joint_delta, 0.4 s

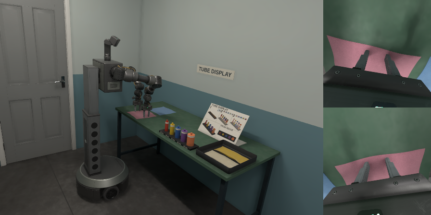R joints 80 7 -123 91 -56 -10 82, 457 -92 814, 0 0 -100, -100 -2 0, 46. L joints 81 11 -125 94 -54 -11 83, 454 118 814, 0 0 -100, 100 2 0, 46. Torso joints 827. Base. Camera -691 -2084 1636, 53 79 -30, 84 -54 7

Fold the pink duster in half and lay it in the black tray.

R494498499490503501493500 L495500499493503499494500 B500500500
